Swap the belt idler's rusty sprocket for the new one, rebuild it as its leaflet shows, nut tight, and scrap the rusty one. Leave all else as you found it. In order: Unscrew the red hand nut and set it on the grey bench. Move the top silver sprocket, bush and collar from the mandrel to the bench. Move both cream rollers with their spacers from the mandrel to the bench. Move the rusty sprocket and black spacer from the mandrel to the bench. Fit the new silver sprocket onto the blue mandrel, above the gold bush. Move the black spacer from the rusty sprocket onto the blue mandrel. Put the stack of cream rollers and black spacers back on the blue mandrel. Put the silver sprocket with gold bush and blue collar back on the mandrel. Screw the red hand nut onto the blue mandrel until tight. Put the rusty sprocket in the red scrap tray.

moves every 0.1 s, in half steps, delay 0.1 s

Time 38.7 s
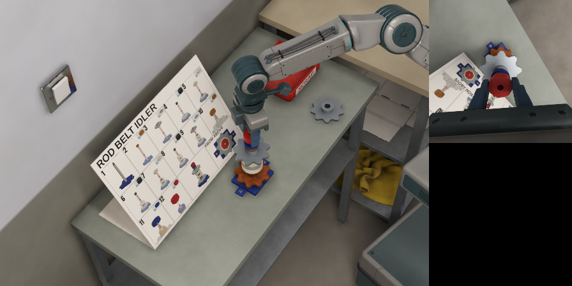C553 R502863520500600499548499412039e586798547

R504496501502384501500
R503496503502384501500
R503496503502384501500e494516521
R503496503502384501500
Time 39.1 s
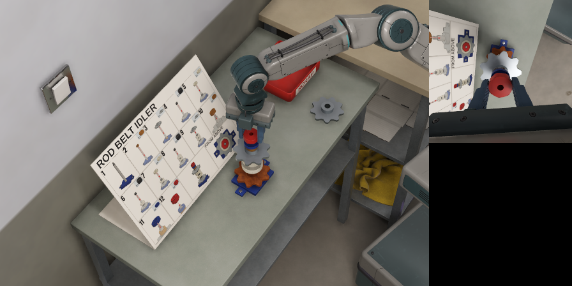C553 R502863520500600499594499467039e585800550

R503496503502384501500
R501496502501386502500
R502496501501386502500
R502498501500384500500
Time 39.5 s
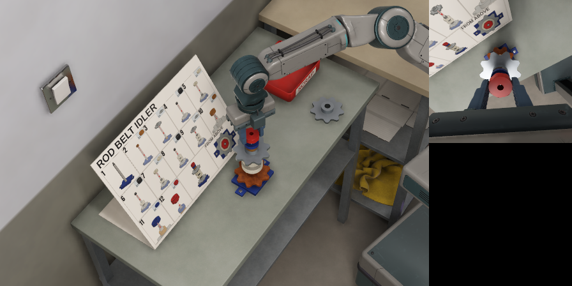C553 R502863520500600500583500556039e584803554

R502500501501392498500e491520516
R501500502501430498500
hold
hold
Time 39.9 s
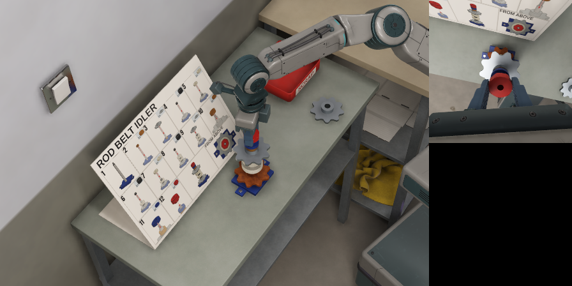C553 R502862520500600500526500596039e582806557

hold
R502486501
R506478502
R518486509
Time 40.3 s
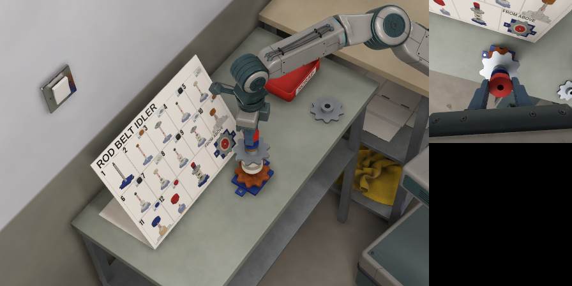C553 R502862520500600500524500597039e582806557

R532506518
R551532527
R567552534500502500500
R575566538e552476567
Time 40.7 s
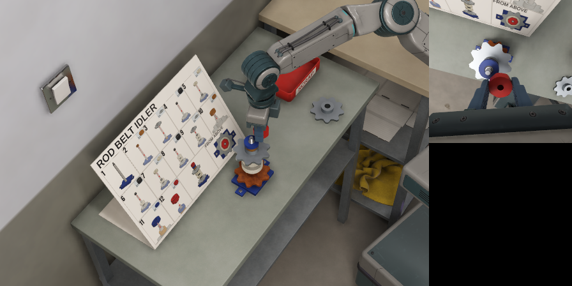C553 R510864524500600500525500597039e588802562

R575570538500502500500e549484562
R567578534
R560586530498502499500
R545588523
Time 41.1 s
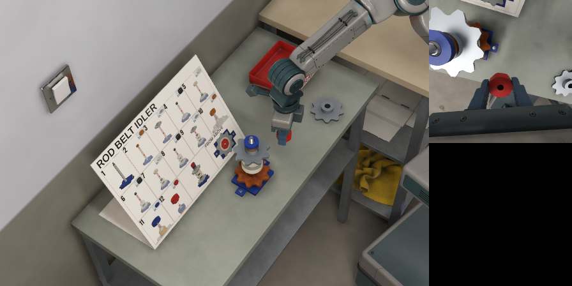C553 R525880532500600500526500597039e597798575

R532586518
R522584510
R515582506
R507564504
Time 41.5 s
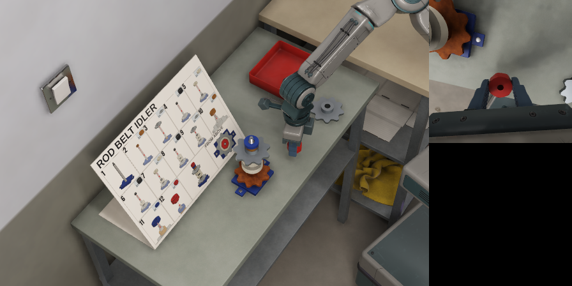C553 R531898535500600499527500596039e598801580

R501544502
R502528501
R500518500
R500508500
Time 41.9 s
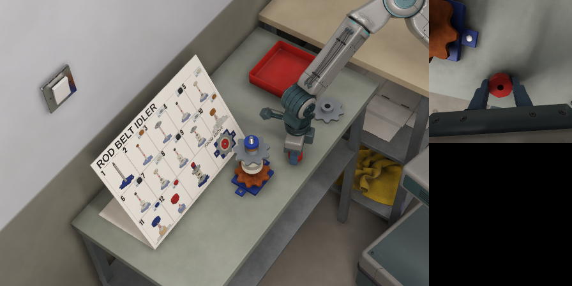C553 R532907535500600499527500596039e595805581

hold
R500508500500502500500
hold
hold
R500500500500500500500
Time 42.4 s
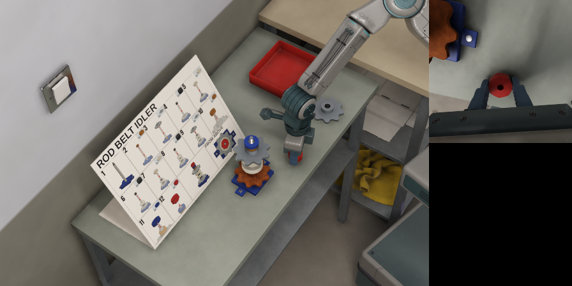C553 R532907535500600500527500596039e595805580

hold
hold
hold
R500500500500500500520
hold
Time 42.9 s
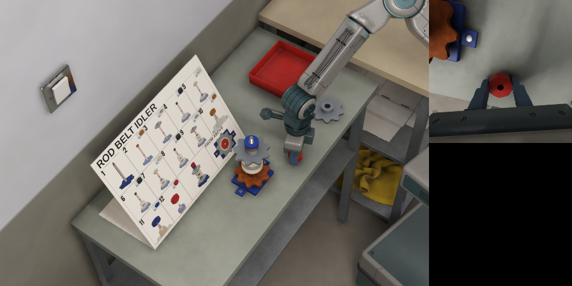C553 R532907535500600500527500596039e595805580

hold
hold
hold
R502494501503500505500
R504486499505500512500
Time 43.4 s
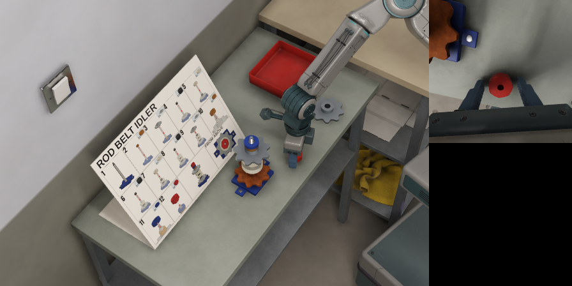C553 R532907535500600500527500596059e595805580

R505474495506502523500
R502466492508506529500
R495460488512510532500
R488460482512514532500
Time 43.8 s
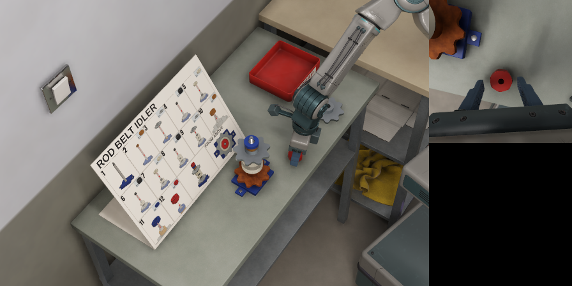C553 R533902535486599504529500596059e600796577

R483462481512516532500
R482464482512518530500
R482462484514516531500
R480460484514514531500
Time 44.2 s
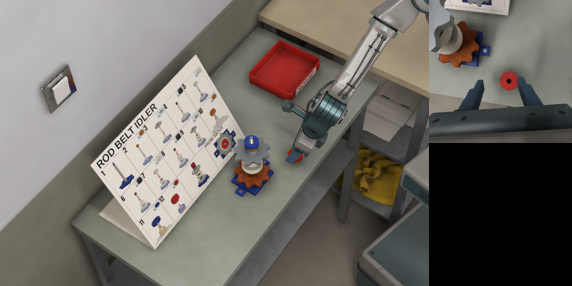C553 R530894531465592516540500592059e605785564

R480458482515510533500
R481456480517506534500
R481456478517500534500
R479456478516494532500
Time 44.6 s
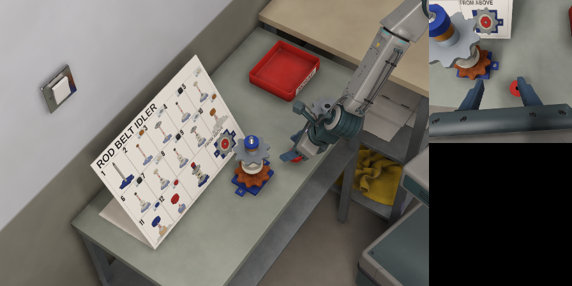C553 R526887528448581527546500589059e608779552

R481458480516488532500
R481458478514484531500
R482460476514482531500
R481460478512482530500
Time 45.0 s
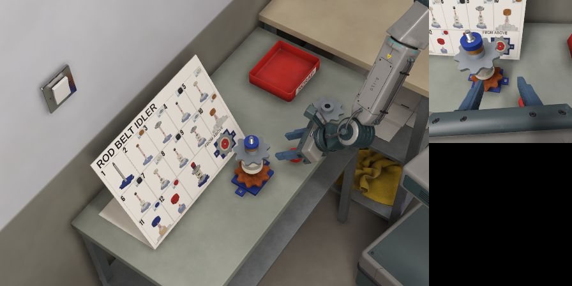C553 R521877523427561531540500592059e609777546

R477462479510482530500e493506504
R472464482510482530500
R468478489506486523500
R470492496502490513500
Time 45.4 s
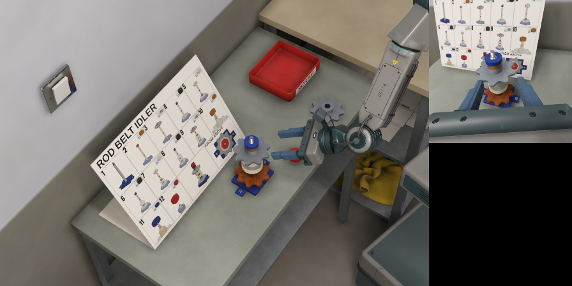C553 R517869518412541525527500596059e608778546

R479498502
hold
hold
hold
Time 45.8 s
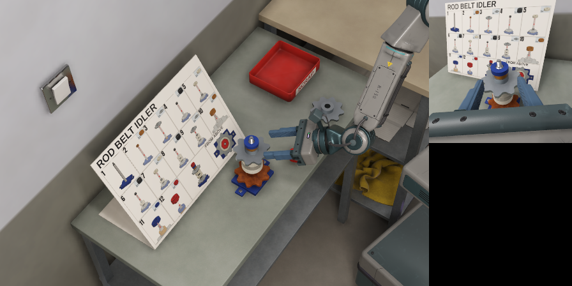C553 R512868518409536521523501597059e605780548

R489504503
R476510506
R462516508
R457520511
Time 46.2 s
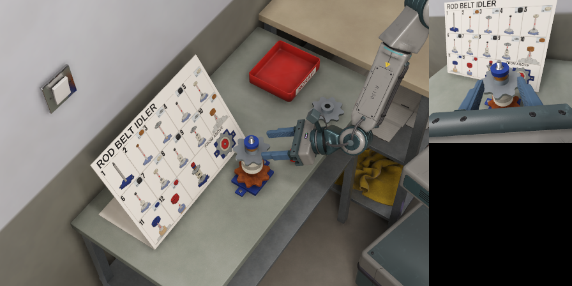C553 R511868518409536521523500597059e603782548

R464518509
R476516506
R489508503
hold
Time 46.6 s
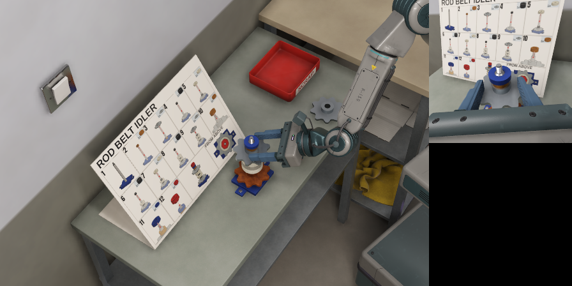C553 R502873520409536521523500597059e598786550

hold
hold
R500500500502500501463
hold
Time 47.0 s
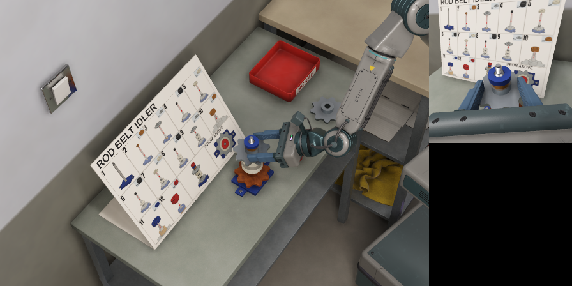C553 R502873520409536521523500597056e598787550

R500500500500500500500
hold
R500498500
R501488498
R501474498
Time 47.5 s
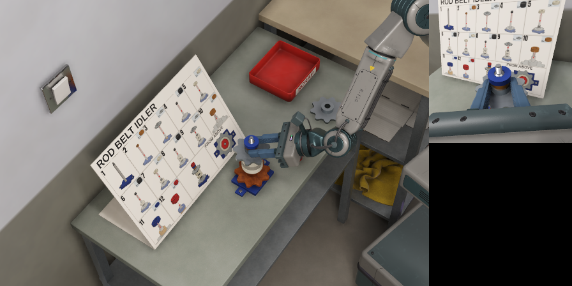C553 R502873520409536522523500597033e597787550

R502448501
R502430501
R501420498
R497424495
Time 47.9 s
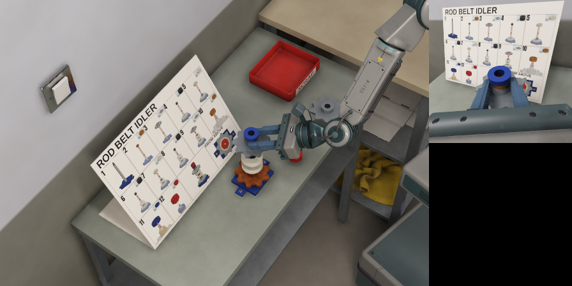C553 R502864520409536521523500597033e604781548

R488440482501496502500
R474462466501492502500
R458490442499488502500e466522496
R446516426499486502500
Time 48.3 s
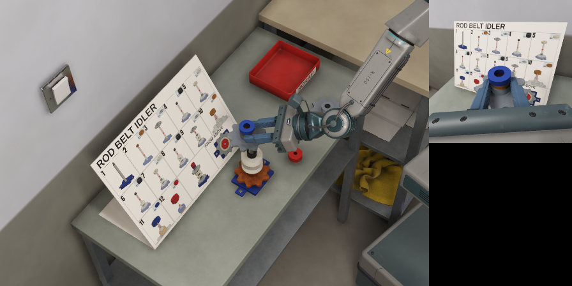C553 R499852516409536519520500598033e609777546

R445546424500486500500
R449566431500486500500
R455578437499486502500
R460586443499488502500
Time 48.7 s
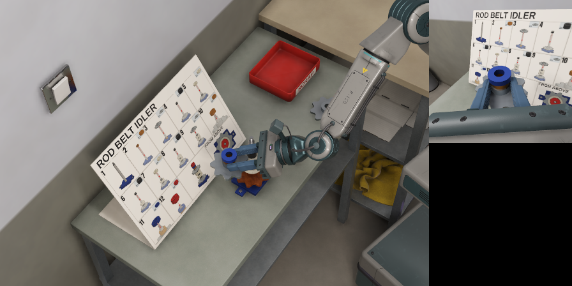C553 R487863500407536509509500600033e596787544

R461590445502488501500
R461590445502488501500
R463588446499490502500e441586481
R467590449499490502500
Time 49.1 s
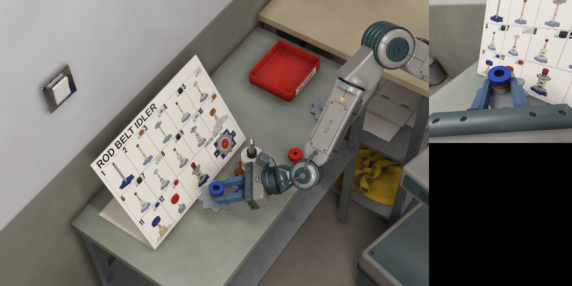C553 R478881488407536501501500600033e581803539

R474586461499492502500
R484578477500494500500
R494560490
R499542498
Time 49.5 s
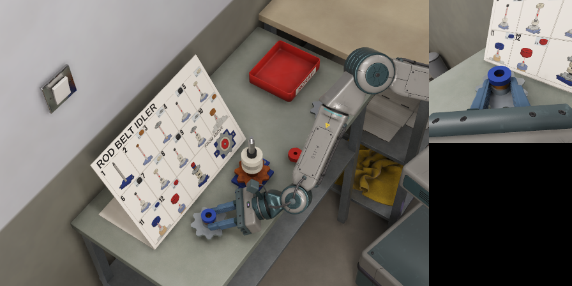C553 R473897481407536497497500600033e572819535

R500524500
R502514501499500502500
hold
R502500501
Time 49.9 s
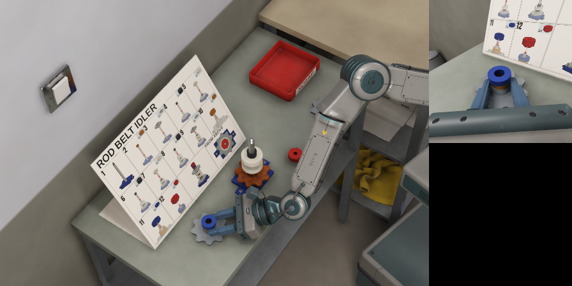C553 R473904480407536497496500600033e570824534

R502498501
hold
hold
hold
hold
R502496501
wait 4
R502500501
R502504501
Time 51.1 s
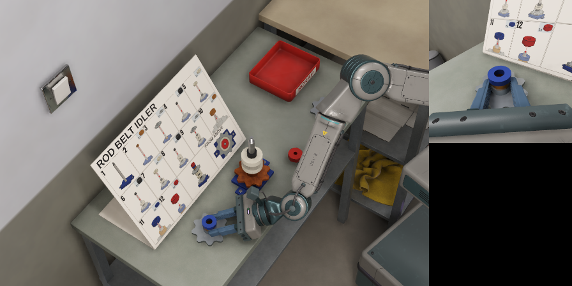C553 R473904480407536496496500600033e570825534

R502506501
R502498501
hold
hold
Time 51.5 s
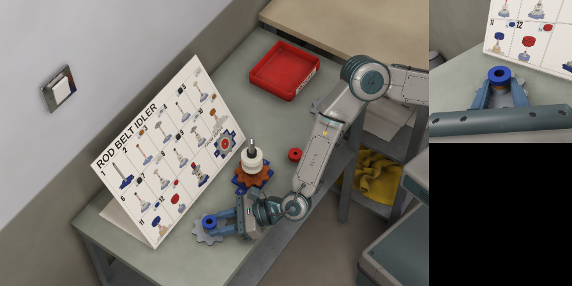C553 R473904480407535496496500600033e570825534

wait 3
R500500500500500500540
R500500500500500500540
R500500500501500498538
hold
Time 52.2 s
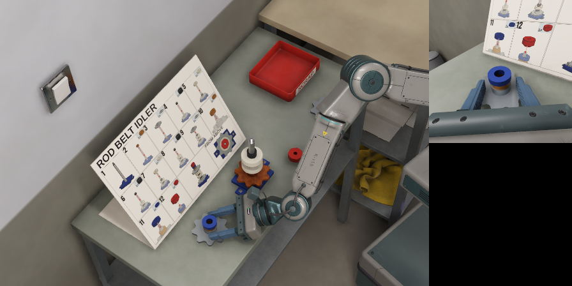C553 R473904480406535496496500600054e570825534

R503496503
R510488507500498500500
R525478513
R549468524
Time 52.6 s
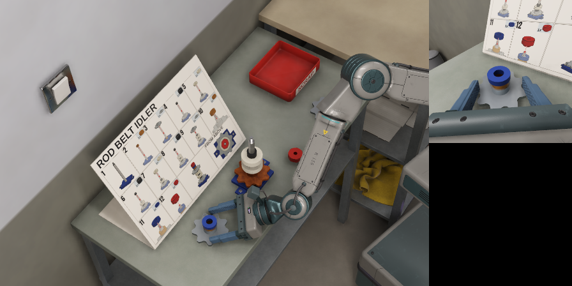C553 R474903481407536496496500600076e571823535

R571466535500502500500
R587466544501510498500
R596470544499518496500e534438518
R600474545499522496500e536442512
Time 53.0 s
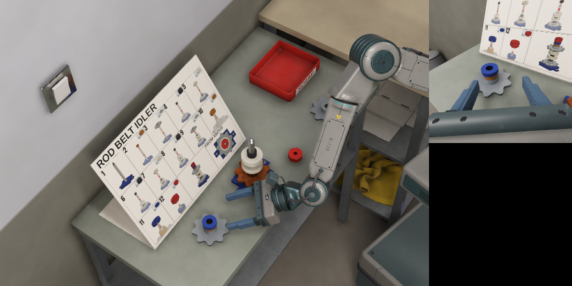C553 R488897488407536498498500600076e576812540

R597476548499526496500e534448505
R582480555500528494500
R560482561500532494500
R531488573500534494500
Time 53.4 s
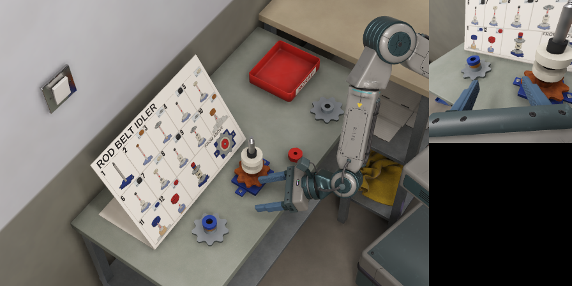C553 R507891498409540513515500599076e583801542

R507490577500526494500
R488488578499506496500
R477486566499490498500
R468496547501488498500e514498548
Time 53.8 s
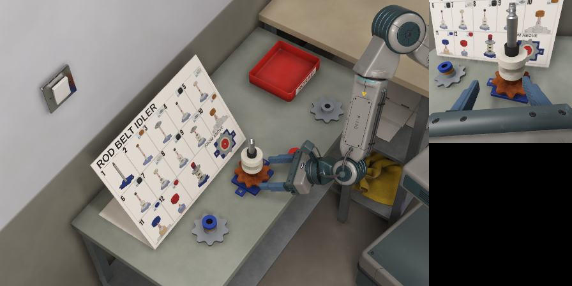C553 R510889513414543527530500596076e588795546

R463506527500490500500e498512530
R465512513e489518516
R475508507
R487506502
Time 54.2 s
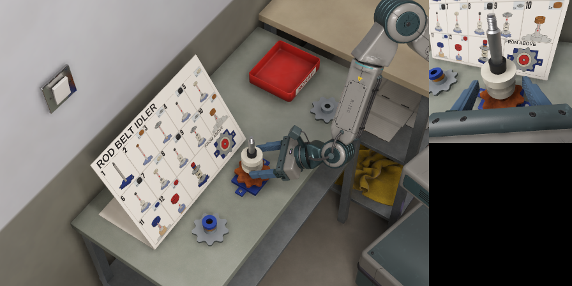C553 R503889520412544521523500597076e589796553

R496500501
hold
hold
R500500500500500500471
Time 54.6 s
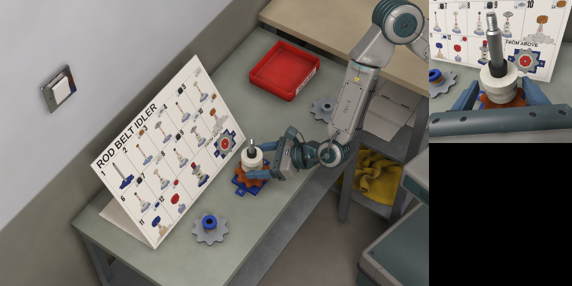C553 R501890520412544521523500597076e588797553

hold
hold
hold
R500496500
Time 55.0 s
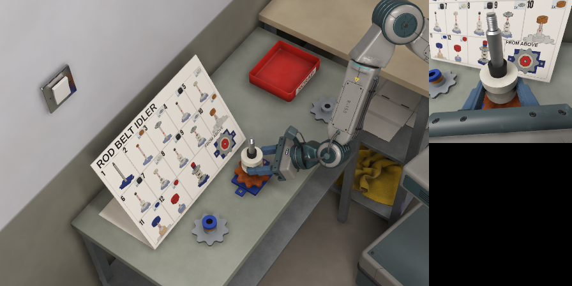C553 R501890520412544521523500597051e588797553

R500484500
R500466500
R502444501
R502428501
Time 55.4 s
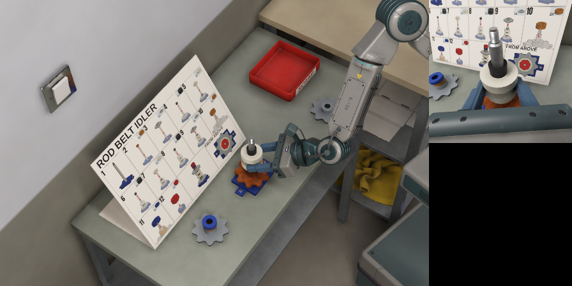C553 R501886520413544521523500597051e590795553

R502420501
R500418500
R500420500
R501420498e548460491
